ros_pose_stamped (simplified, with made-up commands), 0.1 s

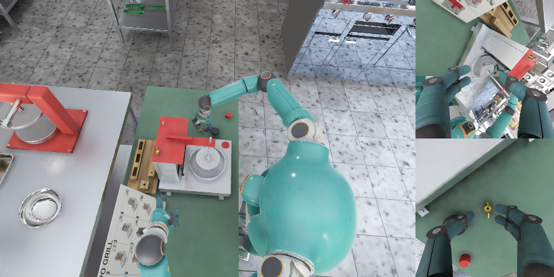R 477 -364 51, 4 0 -100, 97 -22 4, 36, tips 0 -27 145, 12 26 146, -12 26 147. L 421 150 335, 14 -62 -77, 63 -54 55, 51, tips 0 34 146, 12 -33 147, -12 -33 147. Base. Camera 273 290 1174, 12 -47 -88, -94 -34 5
right_pose: {position: {x: 0.4773, y: -0.3642, z: 0.0514}, orientation: {x: 0.782, y: 0.623, z: 0.015, w: 0.012}}
right_gripper: {position: 0.0363}
right_thumb: {thumb_x: 0.0000, thumb_y: -0.0274, thumb_z: 0.1452}
right_index: {index_x: 0.0115, index_y: 0.0260, index_z: 0.1465}
right_middle: {middle_x: -0.0115, middle_y: 0.0260, middle_z: 0.1467}
left_pose: {position: {x: 0.4210, y: 0.1500, z: 0.3354}, orientation: {x: 0.876, y: 0.341, z: -0.052, w: 0.336}}
left_gripper: {position: 0.0505}
left_thumb: {thumb_x: 0.0000, thumb_y: 0.0344, thumb_z: 0.1455}
left_index: {index_x: 0.0115, index_y: -0.0334, index_z: 0.1470}
left_middle: {middle_x: -0.0115, middle_y: -0.0329, middle_z: 0.1466}
base: {forward: 0.0000, left: 0.0000, turn_left: 0.000}

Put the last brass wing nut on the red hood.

right_pose: {position: {x: 0.4795, y: -0.3670, z: 0.0444}, orientation: {x: 0.779, y: 0.626, z: 0.015, w: 0.012}}
right_gripper: {position: 0.0315}
right_thumb: {thumb_x: 0.0000, thumb_y: -0.0234, thumb_z: 0.1452}
right_index: {index_x: 0.0115, index_y: 0.0210, index_z: 0.1465}
right_middle: {middle_x: -0.0115, middle_y: 0.0210, middle_z: 0.1467}
left_pose: {position: {x: 0.4210, y: 0.1500, z: 0.3352}, orientation: {x: 0.876, y: 0.341, z: -0.052, w: 0.336}}
left_gripper: {position: 0.0502}
left_thumb: {thumb_x: 0.0000, thumb_y: 0.0342, thumb_z: 0.1455}
left_index: {index_x: 0.0115, index_y: -0.0340, index_z: 0.1470}
left_middle: {middle_x: -0.0115, middle_y: -0.0326, middle_z: 0.1466}
base: {forward: -0.0001, left: 0.0000, turn_left: 0.000}
